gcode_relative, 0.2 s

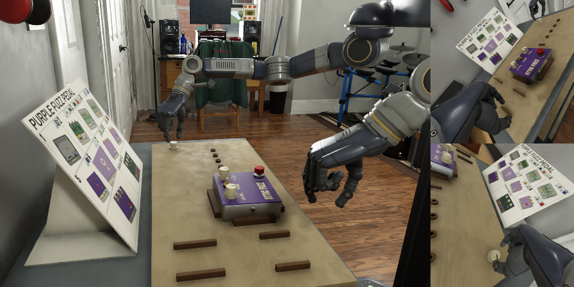R 623 -347 59, 2 2 -100, 71 71 3, 19, tips 15 23 125, 15 71 125, 6 43 74, -10 40 66, -21 39 59. L 397 225 131, 3 -1 -100, -91 42 -3, 16, tips 15 -25 124, 15 -69 126, 6 -43 74, -10 -40 66, -21 -39 59. Base. Camera 669 680 405, -17 -93 -34, -99 17 1

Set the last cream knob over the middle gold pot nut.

T1 G91 G1 X-0.1 Y0.1 Z-9.6 A0.0 B0.0 C0.0 S18.8
T2 G91 G1 X0.0 Y0.0 Z0.0 A0.0 B0.0 C0.0 S16.3
